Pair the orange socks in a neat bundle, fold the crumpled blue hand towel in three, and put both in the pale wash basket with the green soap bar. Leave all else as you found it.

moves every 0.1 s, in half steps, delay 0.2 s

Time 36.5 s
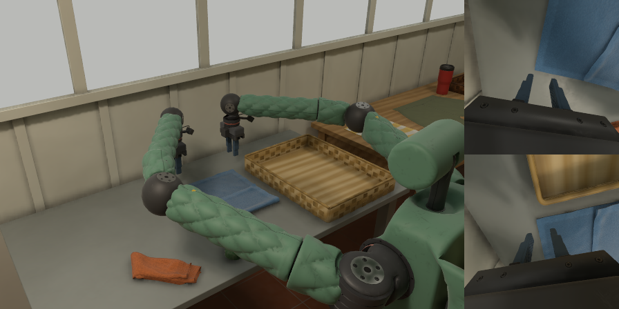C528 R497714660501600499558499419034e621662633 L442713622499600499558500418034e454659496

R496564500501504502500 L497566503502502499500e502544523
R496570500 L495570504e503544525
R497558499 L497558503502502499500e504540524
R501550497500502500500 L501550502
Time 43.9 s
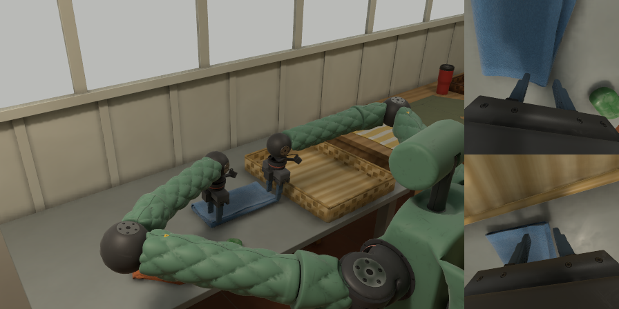C528 R535729601494599509554510416046e656662641 L481729566495600508554510417047e440663444

R500516504 L500514504
R497506508500500500477 L497506508500500500477
R498508510 L497506508
R496508511499500498490 L495506509498500501490
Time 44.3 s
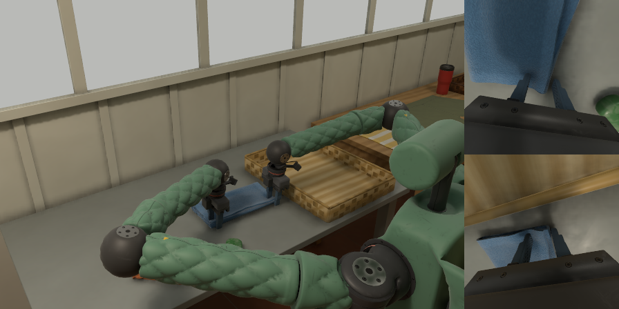C528 R535735601494599509554511416036e655665642 L481735567495599509554511416036e439665445

R494508511499500498490 L494506511498500501490
R495508513499500498491 L494508511497500499491
R497508512500500500493 L494508511499500498492
R497508512500500500494 L493508510500500500494
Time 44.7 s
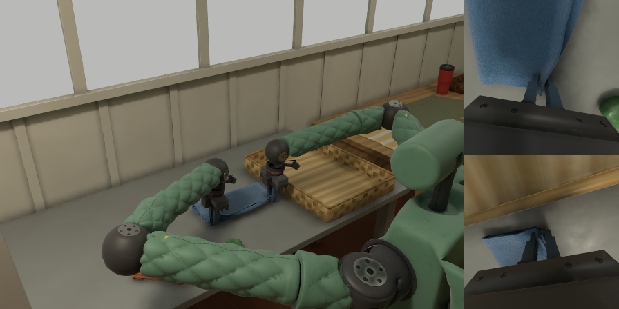C528 R534735603494599509554511416015e654665642 L480735569494599509554511416017e439665446

R498508510499500498495 L494508507500500500494
R500504509499500498495 L495504504498500501494
R497484512497500497495 L493484510496500500495
R493462519494502496500 L490462516494500496500e507480525
